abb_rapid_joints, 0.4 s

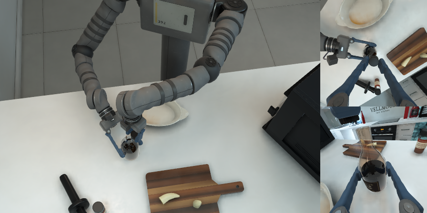R joints 39 28 -39 96 -127 51 -34, 662 -16 68, 53 76 -37, 82 -58 -1, 75. L joints 99 -1 -79 42 -140 131 150, 656 3 214, 1 0 -100, 44 90 0, 31. Camera 1163 239 1506, -45 -12 -89, -29 96 2
T_ROB_R: MoveAbsJ [38.8,27.7,-39.1,96.0,-126.8,50.6,-34.1], vmax, fine, tool0;
T_ROB_R: g_MoveTo 75.4;
T_ROB_L: MoveAbsJ [99.4,-0.9,-78.6,42.3,-139.8,131.1,150.3], vmax, fine, tool0;
T_ROB_L: g_MoveTo 30.7;

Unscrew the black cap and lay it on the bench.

T_ROB_R: MoveAbsJ [38.9,27.8,-39.2,96.2,-127.4,50.9,-33.6], vmax, fine, tool0;
T_ROB_R: g_MoveTo 61.9;
T_ROB_L: MoveAbsJ [93.3,15.1,-79.5,65.7,-136.8,127.2,139.9], vmax, fine, tool0;
T_ROB_L: g_MoveTo 12.5;
